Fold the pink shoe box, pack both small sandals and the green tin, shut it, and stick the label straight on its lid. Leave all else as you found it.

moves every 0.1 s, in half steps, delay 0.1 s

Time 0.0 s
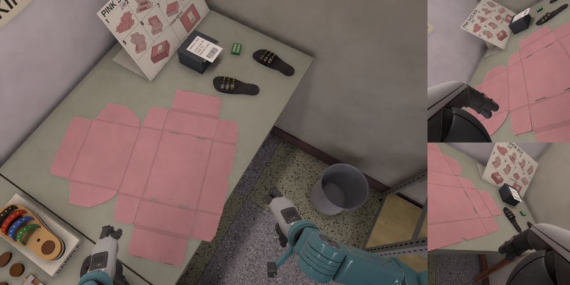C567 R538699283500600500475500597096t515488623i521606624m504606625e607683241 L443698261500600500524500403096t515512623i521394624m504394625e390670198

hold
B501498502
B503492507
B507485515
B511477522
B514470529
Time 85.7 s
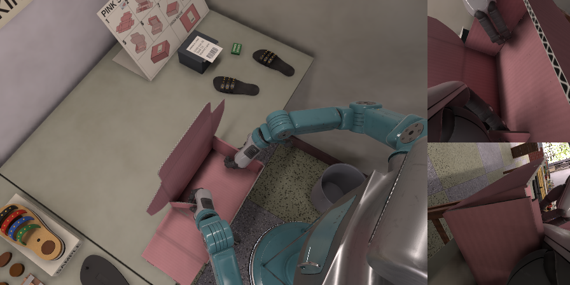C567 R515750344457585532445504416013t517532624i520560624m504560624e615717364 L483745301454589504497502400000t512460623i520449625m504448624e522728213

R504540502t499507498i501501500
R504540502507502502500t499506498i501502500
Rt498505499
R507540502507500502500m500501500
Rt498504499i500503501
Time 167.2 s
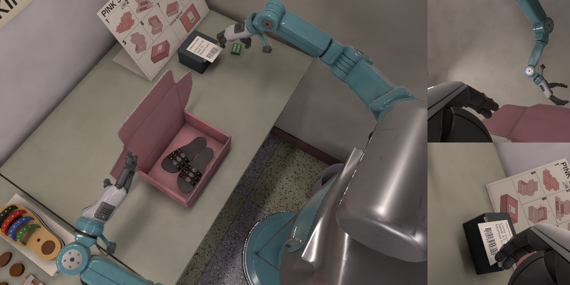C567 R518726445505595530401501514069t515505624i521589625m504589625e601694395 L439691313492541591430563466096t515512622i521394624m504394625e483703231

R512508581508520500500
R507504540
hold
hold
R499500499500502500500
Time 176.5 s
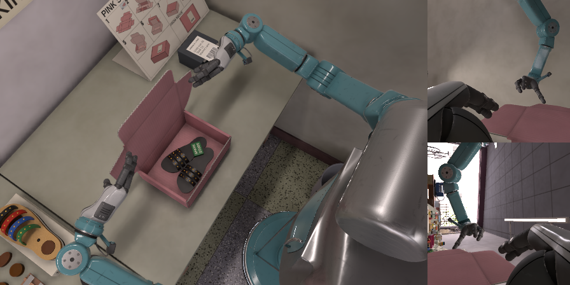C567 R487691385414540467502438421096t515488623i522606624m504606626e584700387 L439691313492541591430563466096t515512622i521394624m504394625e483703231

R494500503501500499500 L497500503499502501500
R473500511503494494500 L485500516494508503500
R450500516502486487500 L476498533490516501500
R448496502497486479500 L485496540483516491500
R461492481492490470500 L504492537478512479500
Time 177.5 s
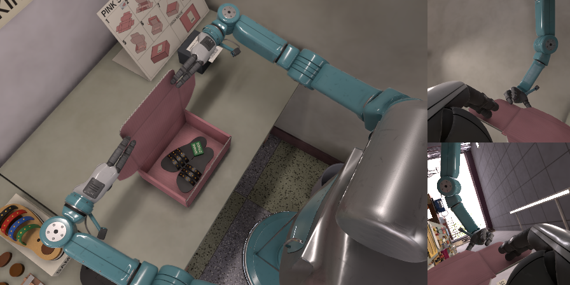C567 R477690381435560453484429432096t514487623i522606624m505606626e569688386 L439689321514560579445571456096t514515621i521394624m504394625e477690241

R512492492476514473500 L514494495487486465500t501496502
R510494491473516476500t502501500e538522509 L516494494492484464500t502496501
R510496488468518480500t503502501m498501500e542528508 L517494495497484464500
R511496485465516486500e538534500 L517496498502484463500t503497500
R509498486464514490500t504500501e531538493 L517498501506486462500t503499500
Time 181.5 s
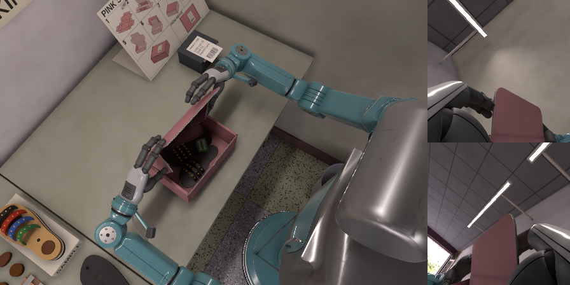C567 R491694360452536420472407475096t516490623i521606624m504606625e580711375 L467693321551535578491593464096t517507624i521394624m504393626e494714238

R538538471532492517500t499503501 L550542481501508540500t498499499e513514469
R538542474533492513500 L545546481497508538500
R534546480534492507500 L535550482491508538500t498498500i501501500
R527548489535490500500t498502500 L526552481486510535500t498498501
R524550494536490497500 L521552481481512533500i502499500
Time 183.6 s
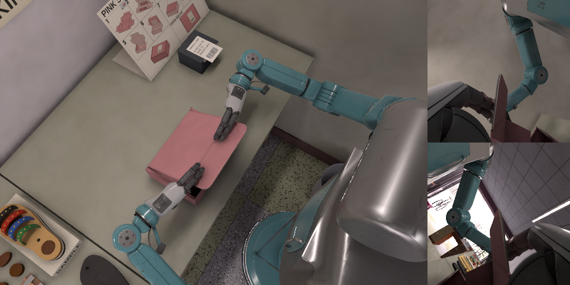C567 R505715352457568441488431429096t516491623i521606624m504606625e591713378 L481714312535568565441569459096t515512623i521394624m504394626e495716226

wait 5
Li499503500
Li499504501
R499498501 Li500505501
R494472511511504498500 L491488505496492490500i500505502
R489438526524510494500 L482474513492482480500i500507502
R486418535531514493500i500501500 L479466519491478473500i500506502
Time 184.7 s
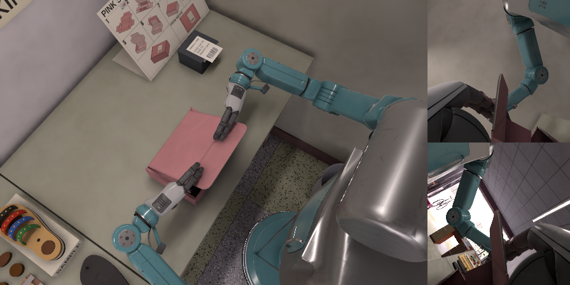C567 R505713353457570443487433427096t515491623i521605624m504606625e590712379 L480714312535568565443570457096t515512623i521397625m504394626e495716226

R486416535531514493500t500499501 L479466519491478473500i500503501
R489426529530516494500t501497501 L480476513493478471500i501495499
R493438520530516494500t501496500 L481488506492478470500i501492498
R497454506531516493500e494452529 L486502499490480468500
R502466496531514493500 L487510495492480470500i500497499
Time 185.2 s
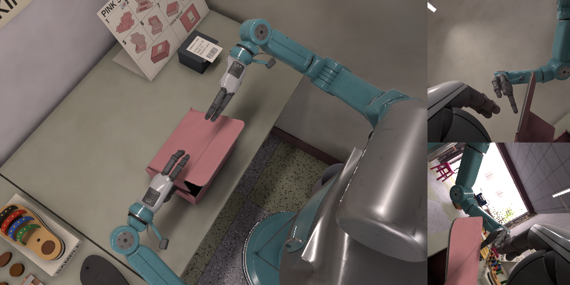C567 R502692363456586475471460413096t515489623i521604625m504606625e586695391 L475707316540563567476577441096t515512623i521396625m504394626e496717226

R503474492531514493500 L489514494493480469500
R502474490530514492500 L488514492493482469500
R499476482530514492500 L486516494493482469500
R496478474531514493500 L486516494492482467500
R485478457530514494500 L489514494492482467500
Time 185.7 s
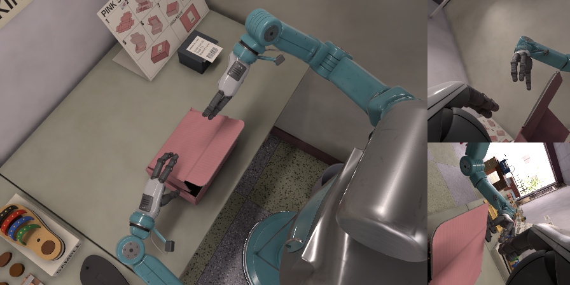C567 R502686361462592506457488410096t515488623i521604625m504606625e582685395 L472710315545556570509575434096t515512623i521395624m504394626e501721221

R475480439529514493500 L488514492492482470500
R464488422520510495500 L488514492492482470500
R456494413511506498500 L488514492493482469500
R452500411 L489516494492480467500
R452502414 L489514494492482470500
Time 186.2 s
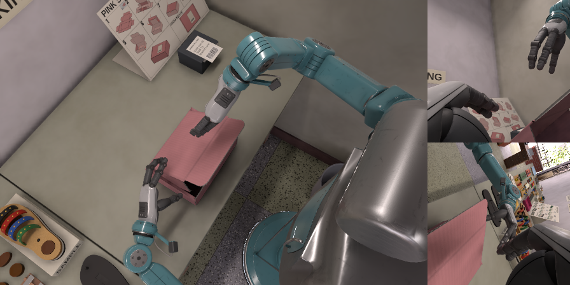C567 R494682343467590527449507414096t515488623i521604625m504606625e562677386 L469713313549547573541562433096t515512623i521395624m504394626e506723216

R466502442 L493510495495488480500e507500480
R487500477 L496504498498494491500
R500500497
hold
L503498500
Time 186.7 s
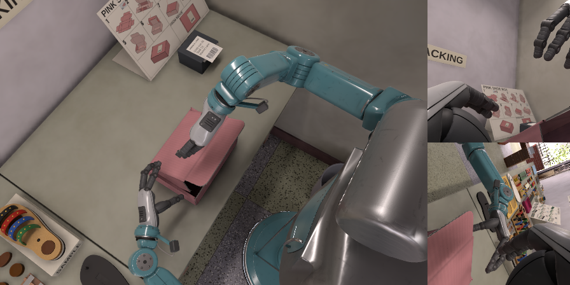C567 R488682333467590527449507414096t515488623i521604625m504606625e557677382 L467715312549544575553554434096t515512623i521395624m504394626e507723214

L520470501
L544436504
L553426522
R500500500 L546438548
L519446550
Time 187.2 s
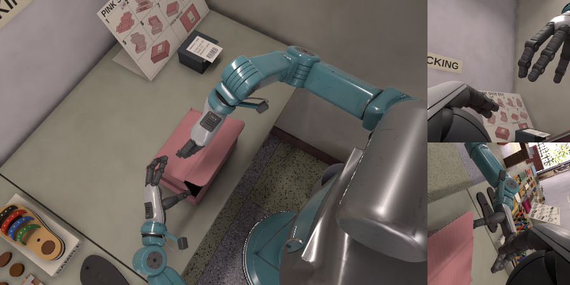C567 R488682333467590527449507414096t515488623i521604625m504606625e557677382 L476703316548544575553554434096t515512623i521395624m504394626e505722212

L490448533
L472450523
L466454520
L464482487
L463518444t501498501
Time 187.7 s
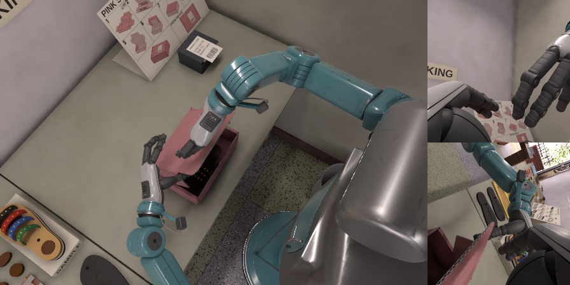C567 R488683333467590527449507414096t515488623i521604625m504606625e557677382 L472691323549544575553554434096t515513623i521395624m504394626e497717219

L473558438t500499501
L491586460503500503500
L502604485503500503500t500501500
L506604492503500503500
L503572494
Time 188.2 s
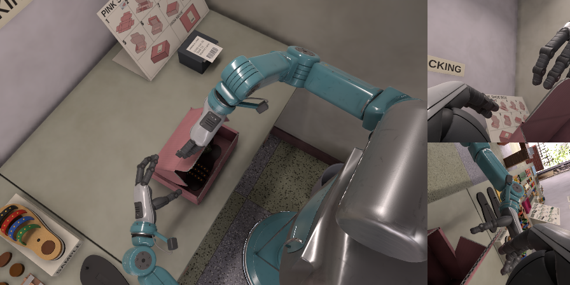C567 R488683333467591527449506414096t515488623i521604625m504606625e557677382 L468709313548543576552556435096t515512623i521394624m504394626e507723214

L503530497500500503500
hold
L500500500
L500500500500498500500t500493502i500501501m500502500
L504500504506490497500t500490501i500505501m500505499
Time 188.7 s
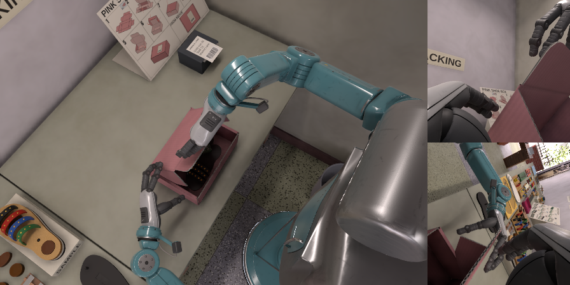C567 R488682333467590527449507414096t515488623i521604625m504606625e557677382 L468716312547544576551557436096t515512623i521395624m504394626e508724214

L512498508513480494500t500491501i500505501m500505500
L514500512520474492500t500495500i500507501m500505500
L513504515523472495500t500495500i500505500m500505500
L513510520526474498500t499495500i500504500m500505500e572528529
L513510520524474500500t500495500i500504500m500505500e566522531
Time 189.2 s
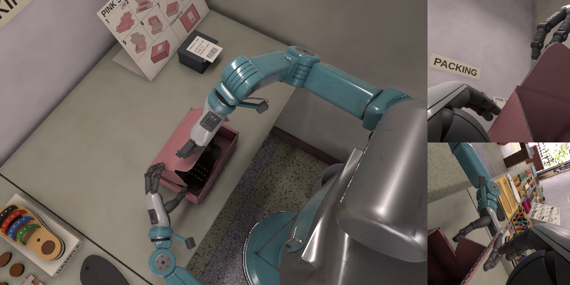C567 R488682333467591527449507414096t515488623i521604625m504606625e557677382 L470716315532530590565562456082t516500624i521404626m504401625e524731217

L508508515516482499500t500495500i500504500m500505500e544512522
Lt500495500i500504500m500505500
Lt500495500i500504500m500505500
Lt500495500i500504500m500505500
Lt500496500i500504500m500505500
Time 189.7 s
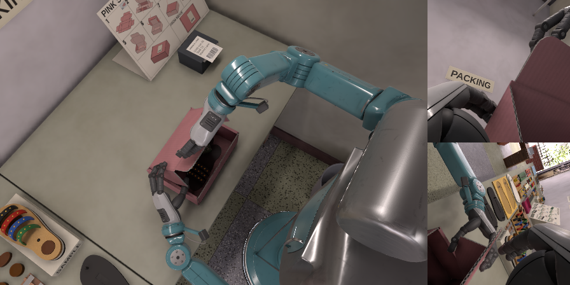C567 R488682333467590527449507414096t515488623i521604625m504606625e557677382 L471717318523521595569566469069t515493624i521410626m504409625e530733220

Lt500501500i500499500m500501500
Lt500494500i500504500m500502500
Lt500485499i500509500m500504499
Lt501478498i500514500m500507499
Li500514500m500508499
Lt501481498i500517499m500510499
Lm500511499
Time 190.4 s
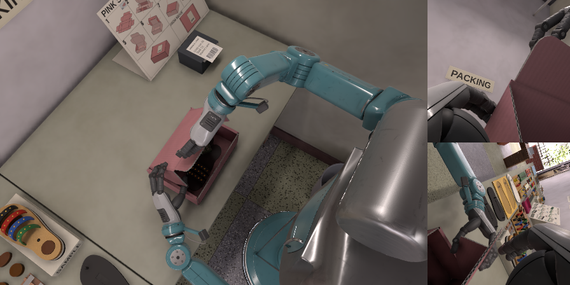C567 R488682333467591527449507414096t515488623i521604625m504606625e557677382 L471717318523520595569566470061t516487624i521411625m504411625e530733220

Lt500482498
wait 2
R514510495
R532522487500498500500
R539532483499500501500
R535538482497504503500
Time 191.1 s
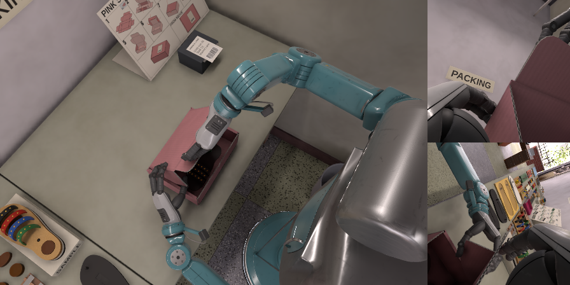C567 R493686331466590526449506414096t515488623i519605624m504606625e559680383 L471717318523520595569566469061t515488624i522412625m504411625e530733220

R529546482497506500500
R523554487497506500500
R513560491499506499500i504502500 Lt502480498i499514500m500509499
R504562496499506499500
R494560503499506499500i505501500
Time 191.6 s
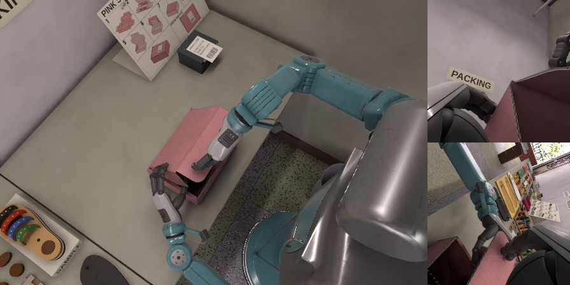C567 R498697329466590526443502418096t515488623i518606624m504606625e565688384 L471717318522520595569566470061t514489624i521412625m505412625e531733221

R485558508500506500500i505501500
R472554517i501500500
R465548524502502496500i499499500m502499501
R471530521i498499500
R484514512501502499500
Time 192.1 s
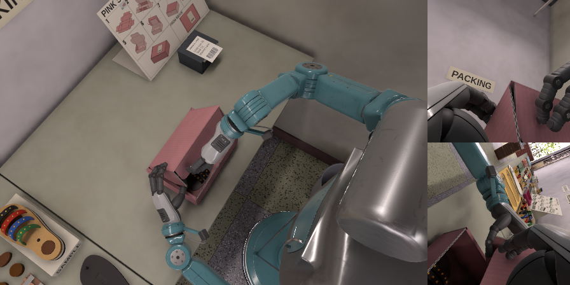C567 R493709331466591525441500419096t515488623i522606624m506608625e569695383 L471717318522520595569566470061t514487623i521412626m504411625e530733221

R494504505m498498501 Lt504482498i500516499
hold
Rm497498501 Lt503484499i500513499m500508499
R497500503 L503500497497504500500t500494500i500506500m500503500
R499498501501504499500m497498501 L503500497494506500500t499501500i500500501m500499500
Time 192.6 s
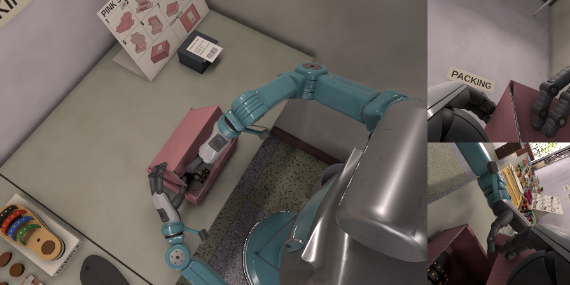C567 R492710332466591525441500419096t515488623i521606624m505607625e569695383 L471717318523520595569566470061t516487623i521411625m504411625e530733221

R499496501 L503500497494506500500t499501500i500499500
R499496501 L501500499493508498500t499502500m500499500
R499496501501504501500 L501500499493508498500t500502500i500499500m500499500
R499496501m497499500 L501502499493508498500t500505500i500497500m500497500
R499496501 L499498496489514499500t500514500i501492500m501492500
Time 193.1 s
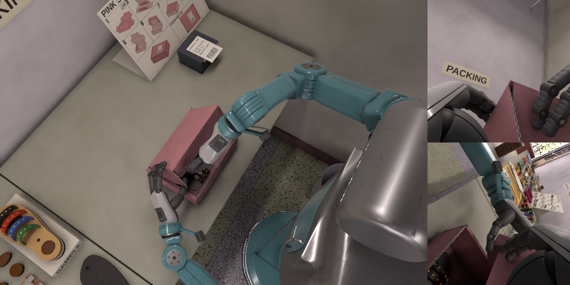C567 R492709331467591526440501420096t515488623i521606624m505606626e568695382 L471717318529525592568563462070t515491624i520406625m504406625e525731217

L495494494482522501500t500512501i501492500m501492500
Rm498499499 L490492492476526500500
R497500503 L489492491473528500500i500501500m500501500
R501504501 L491492490474528504500i500505500m500504500
R503508500m499500500 L493496490477528507500
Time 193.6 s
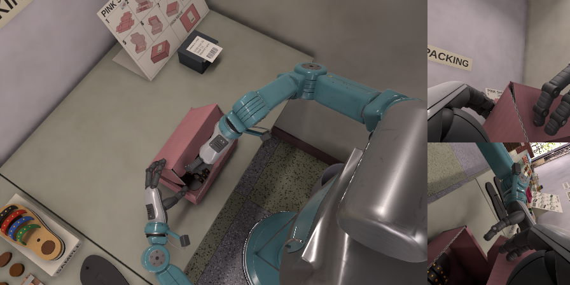C567 R493709331467591526440501420096t515488623i521606624m503606625e569695382 L470715315548543577555553436088t515503624i521401625m505401625e507723212

R506514497 L498498491480526510500i500503500m500503500
R507518496m500500501 L500500492480526513500i500504501
R512526495 L503506489482526519500m499503500
R515534492 L508510488486524523500i500504501m500503500
R516538491 L512514489490520528500m500503500
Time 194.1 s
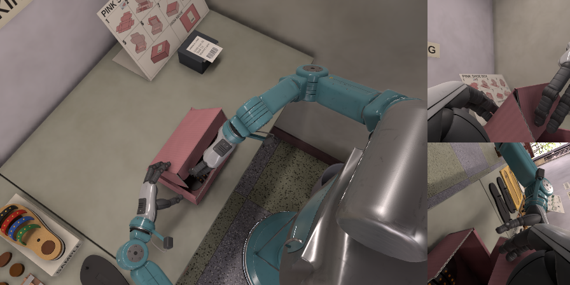C567 R496714329467591526439501420096t515488623i521606624m504606625e572698382 L470717312555562556531547417086t515503625i521402625m504402625e495715213

R517540490 L515518489492518529500i500504501
R517540490 L516522488494516532500m500503501
R519538488m500501500 L519528488500512535500
R519540488 L522534488503510536500i501504500
R516540491 L522536488503508536500i502505500m501503500
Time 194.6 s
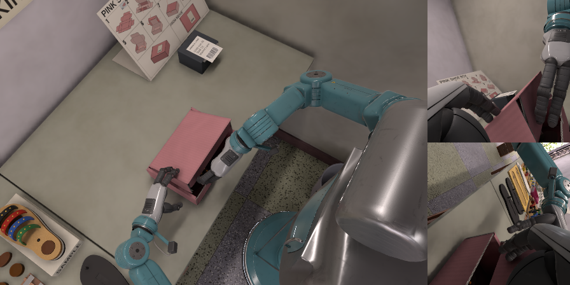C567 R501725326467591526439501421096t515488623i521606624m505606626e577704381 L473723308540578548506550414086t515503625i520403625m503403626e495714210

R509528495 L516526494503506524500
R503510497 L510514496501504510500m501504500
Rm498500499 Lm501503500
Li502504501
R500498500t500501500i500496501m498499499 L506506500499502501500
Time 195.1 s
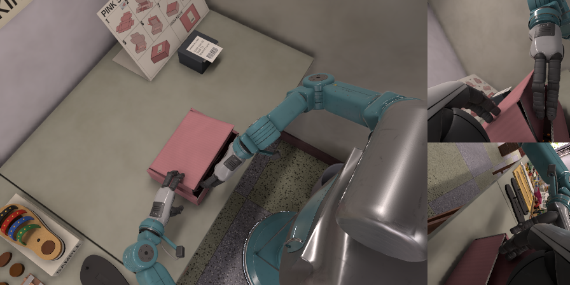C567 R502729325467591526439501420096t515488623i521606624m505606625e579706380 L474726307533581548499551414085t515503625i521403625m504403625e497715208

R506490497t500507501i500488501m499493500 L511516498501502513500
R513478494t500512501i500484501m499488500 L517530492502502526500m501503500
R517470490t500515501i500487501m499487501 L520540492501502528500
R519470491t500513500i500488500m499487500 L517542495500502527500m502503500
R514468506495502491500t500512500i500488500m499488500 L513540496500502524500i501504501m502504500
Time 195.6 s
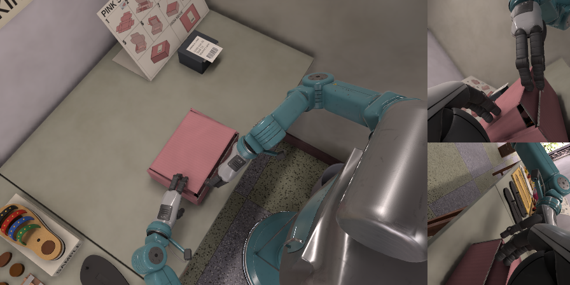C567 R505724324467591527439501420074t515502624i521589626m505593625e578705381 L476732306519585549491552415085t515503625i521404625m504403625e500717205

R510468526487500480500t500512500m499488500 L509534498499502520500m501503500
R507466540484500474500t500506500i500495500m500495500 L506524497499502511500
R506468543483500472500t500504500m500495500 Li500501501
R508468541484500471500t500499500m500499500 L503508500499500501500
R507468540484500474500t500509499i500493499m500496499 Lm500503501
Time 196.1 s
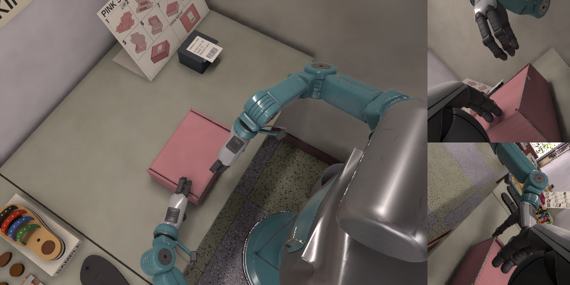C567 R508716331485598515440503420050t515514624i521578625m504580625e577698385 L477737306509586550484551416084t515503625i522405626m505403625e504718203

R504476529490500483500t500502500i499500500m500498500 Li500501500
Rt501509499i500495499m500496500
Rt500498500i500503500m500500501
Lm500503501
Rm500501500 Li500501500
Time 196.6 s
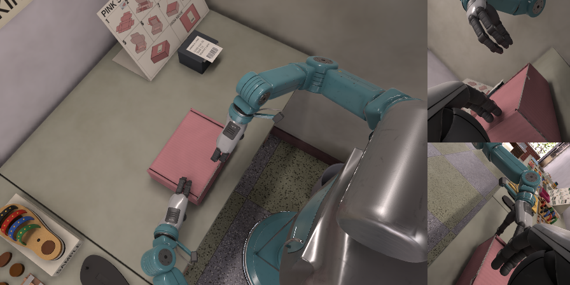C567 R509712335495599509440505420044t515518624i521576625m504578625e576694387 L477737306509586550484551416084t515503625i521404626m504403625e504718203

R496500504497504500500
R483502510494514503500
R463504525490530509500 Li500500499
R446506544484546518500
R430506569478562523500
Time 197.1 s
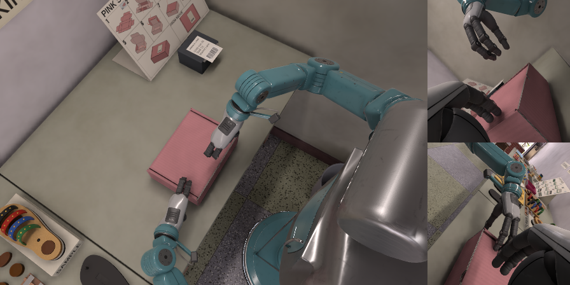C567 R504712339492600505429498430046t515516624i521577625m504578625e578696387 L477737306509586550484551416084t515503625i521404625m504403625e504718203

R422506598474574531500 Lm500503500
R424506628474582537500 Li500499500
R439508658475584544500
R463506682481582550500e571540489 Li500500501
R492506694488576552500e578532491
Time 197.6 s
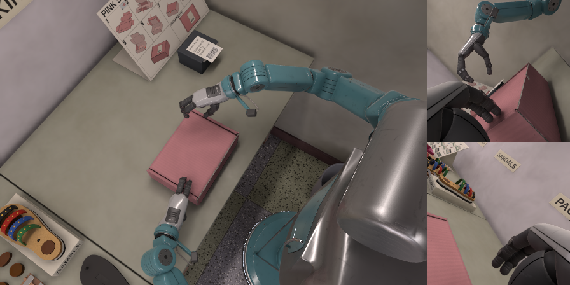C567 R484714375457590500410457502046t515516624i521577625m504578625e594706386 L477737306509586550484551416085t515503625i521403625m504403625e504718203

R521504689496566552500e578528488 Lm500504501
R547504674505552550500e579524485
R565506646512538543500e577520484
R574508617515524535500e572514484
R575512586517512525500e563508483
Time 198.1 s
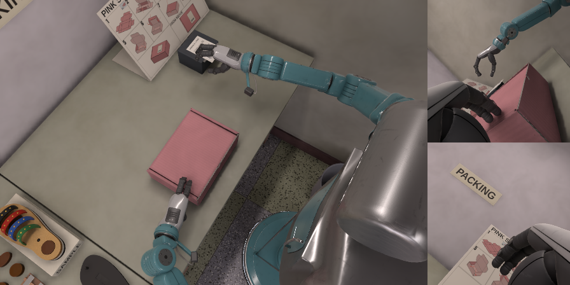C567 R493714415430568524440427532046t515516624i521577625m504578625e610711384 L477737306509586550484551416085t515503625i521404626m504403625e504718203

R568516560518502516500e554504486
R558520540514496509500e544502489 Li500500499
R547520525510496505500e534500490
R532514514507496502500 Lm501504501
R517510506
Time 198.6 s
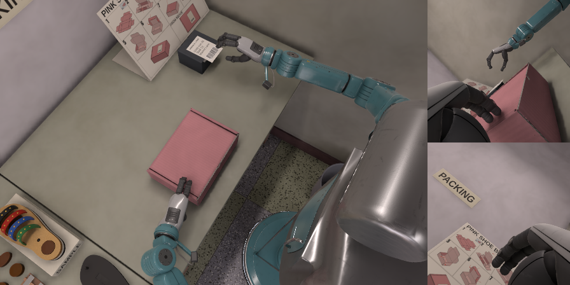C567 R509717428423556531449417522046t515516624i521577625m504578625e625711380 L477737306509586550484551416085t515503625i521404625m504403625e504718203

Li500500501
hold
R500500500
hold
R500508503t500504500i500498500m500497500 L500500503496500498500t501497500i500499500m500502500
R498538513503500506500t500505500i500496500m500495500 L497474506493498498500t501492500m500501500
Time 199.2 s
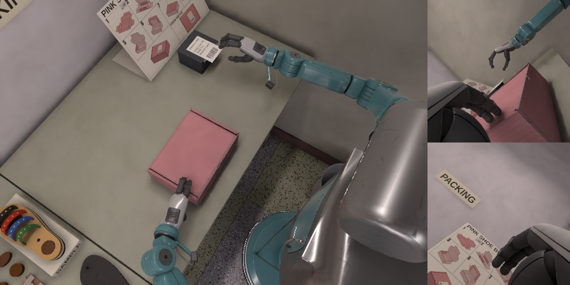C567 R510719428423556531449417521045t515517624i521577625m504577625e625712379 L477737306509586550484551415084t515503625i521403626m504404625e504718203

R496566522505500512500t500505500m500495500 L494448508489494499500t500489500m500499500
R493578525505498512500t500504500i500496500m500495500 L485444513483488502500t500489500i500499500m500499500
R487566525505500509500t500503500i500496500m500495500 L479460516477486502500t500489500m500499500
R476542524503500506500t500503500m500495500 L476470519474484502500t500490500
R468518524t500503500i500496500m500495500 L476470522474482502500t500490500
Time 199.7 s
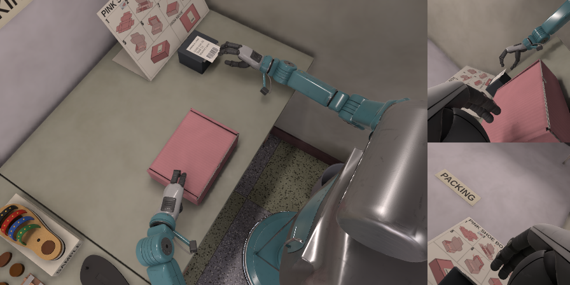C567 R507734435418547533456412518032t515523624i521570625m504569625e610721370 L473726309504594535492535407069t515487625i521402626m504404625e494712208

R465504524t500503500i500497500m500495500 L476470522476482503500t500501500i500503500m500502500
R468502521t500503500i500496500m500495500 L479474519479484503500t500497499i500507501m500505500
R478500512t500504500i500496500m500495500 L487484509487490501500t500499500i500504500m500505500
R493500504m500495500 Lt500499500i500507500m500509500
Rt500504500i500496500m500495500 Lt500499500i500508499m500512500
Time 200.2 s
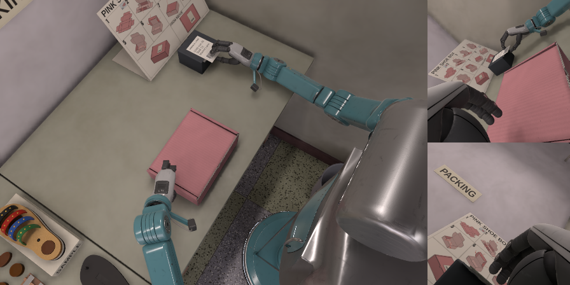C567 R501735439418547533456412517022t516527624i521565625m504562625e602719373 L469721312500598521502521402059t515482624i521407626m504408625e488708216

Rt500504500i500496500m500495500 Lt500499500i500509500m500512500
Rt500504500i500496500m500495500 Lt500498500i500510500m500512500
Rt499504500i500496500m500495500 Li500512500m500505500
Rt499504500i500496500m500495500 Lt500502500i500506500
Rt500504500i500496500m500495500 Lt500494499i500502499m500502499
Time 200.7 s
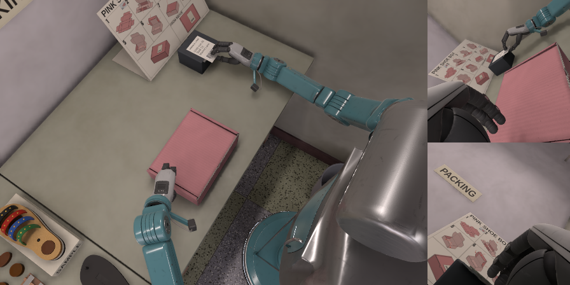C567 R501735439418548533456412518009t515533624i521560625m504554625e602719373 L469721312499598521502521402042t515481624i521423626m504424625e488708216

Rt500504500i500496500 Lt500499500i500502500m500503500
Rt500504500i500496500m500500499 Lt500496499i500505499
Rt500501500i500496500 Lt500492499i500509499m500504500
Rt500499500i500495500 Lt500499500i500501500m500501500
Rt500503499i500499499m500497499 Lt500504501m500499500
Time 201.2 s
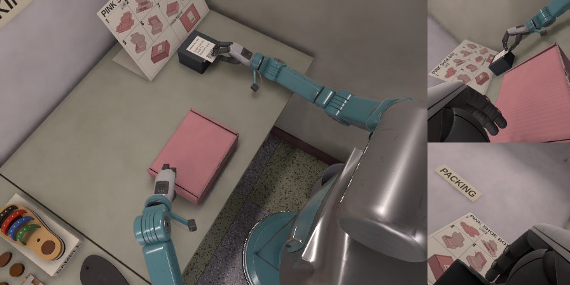C567 R501735439418548533456412518003t515536624i521554625m504554625e602719373 L469721312499598521502521402031t515475624i521430625m504428625e488708216

Rt501510497i500496498m500495499 Li500496501
Rt502516495i499493496m500494498
Rt502516495i499492497m500494497
R500502500500500500500i499492496m500493496
Rt501512495
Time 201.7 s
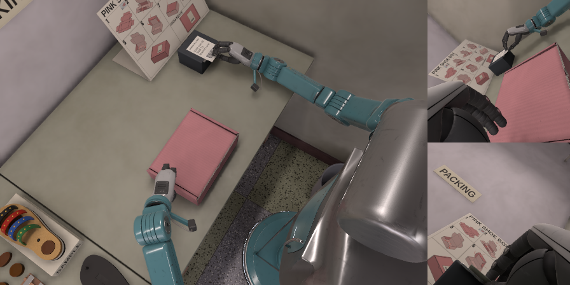C567 R501734439418547533456412517000t515540624i521553625m504553626e602719373 L469721311499598521502521402039t515480625i521426626m504426625e488708216

Ri500491496m501492496
Ri500492497
hold
Rt501511496
hold
R500500500
R500484500
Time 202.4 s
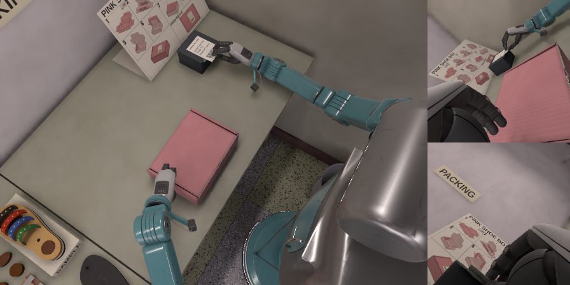C567 R501734439418547533456412517000t515540623i521552624m504552625e602719373 L469721312499598521502521402039t515480625i521426626m504426625e488708216

R500466500
R501456499
R503452497
R500448500499500499500
R499444501499500496500
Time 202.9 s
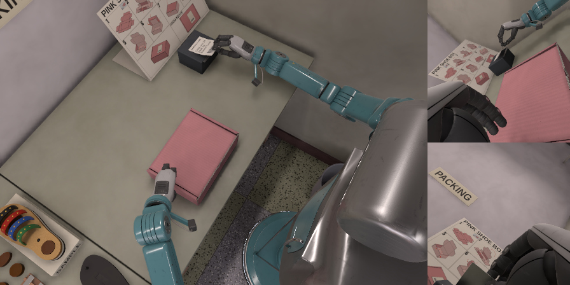C567 R501723439419548533455412518000t515541623i521552624m504551625e607716377 L469721312499598521502521402039t515480625i521426626m504426625e488708216

R499438501498500491500
R499434499496500490500
R497430494494500487500
R497432484494498484500
R495446456492498483500
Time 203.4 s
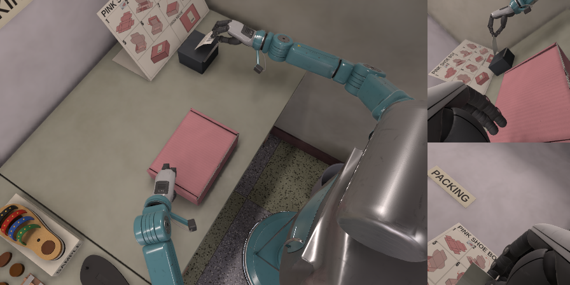C567 R500708438423556531448417521000t515541623i521552624m504551625e615704388 L469721312499598521502521402039t515480625i521426626m504426625e488708216

R491466425494500484500
R489484405495500486500
R488496397495498488500
R487500396495498491500
R485502395497498494500
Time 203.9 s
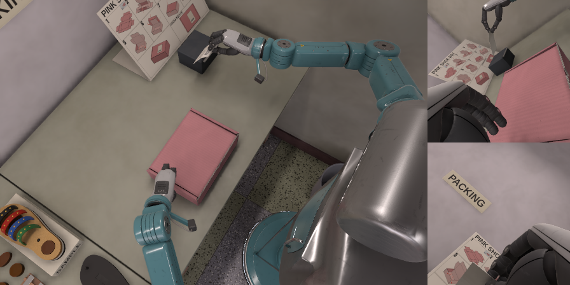C567 R498702413432568527437426525000t515541623i521552624m504551625e619690397 L469721312499598521502521402039t515480625i521426626m504426625e488708216

R485502395
R487506396
R487504396
R488504395500498500500e460542477
R488504395e455542474
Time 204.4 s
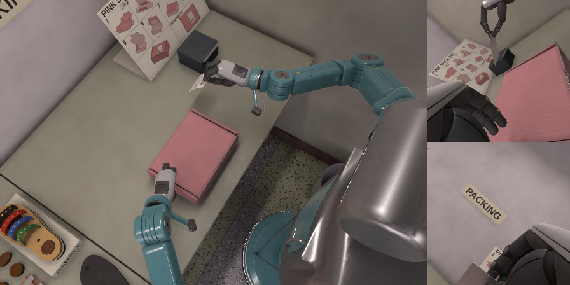C567 R494703385432569526436427525000t515541623i521552624m504551625e611700392 L469721312499598521502521402039t515480625i521426626m504426625e488708216

R487504396501498501500e452548465
R487508396502500509500e456558451
R489512396505500514500
R491514395508498520500
R491514395510498523500
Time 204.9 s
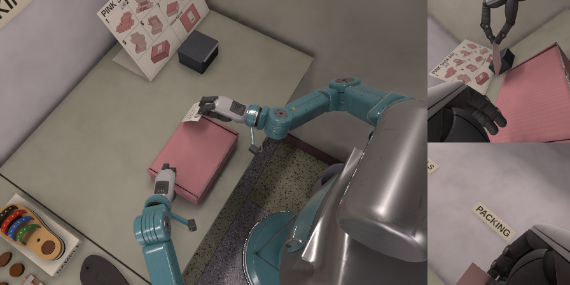C567 R491705358426561528443421521000t515541623i521552624m504551625e600716378 L469721312499598521502521402039t515480625i521426626m504426625e488708216

R488516395509498524500e480556418
R489514405507500523500e481544428
R494508443505500514500
R498504480
hold
